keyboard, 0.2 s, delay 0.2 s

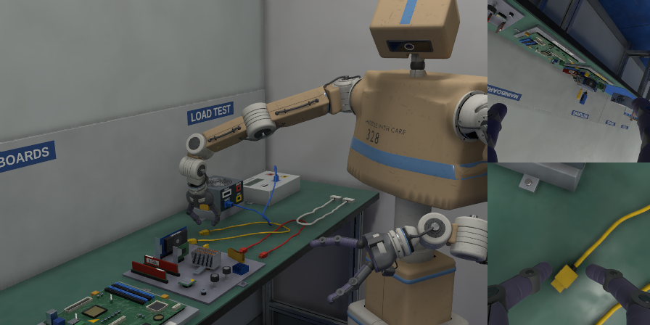R -141 646 1715, 11 91 39, 96 0 -28, 35, tips 0 -26 146, 0 25 146. L 160 501 1037, -94 35 3, 13 42 -90, 126, tips 0 75 146, 0 -74 147. Base. Camera 689, -1 25 97, 100 2 0

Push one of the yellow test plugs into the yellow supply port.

R> a1 r12 x2 thumb 0 2 -1 index 0 -3 0
